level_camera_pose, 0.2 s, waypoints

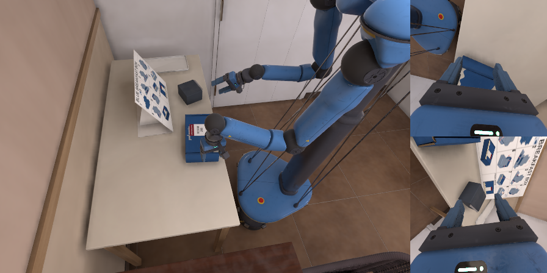R 88 824 941, -83 55 10, -56 -82 -13, 70. L 51 843 516, 0 100 1, -95 1 -31, 70. Base. Camera 1002, 2 80 59, 100 -3 0
R522706485417555510444418487070 L513711379500600501405501469070 B500500500

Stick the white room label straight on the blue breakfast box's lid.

L513709369500600500405500469070
